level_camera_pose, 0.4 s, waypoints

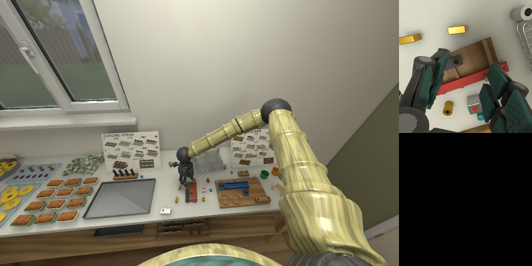R -83 760 511, 0 100 -1, 57 1 82, 52. Base. Camera 869, 0 60 80, 100 0 0
R479690378500600499557501582052 B500500500

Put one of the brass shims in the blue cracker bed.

R470695378500600500524500597052
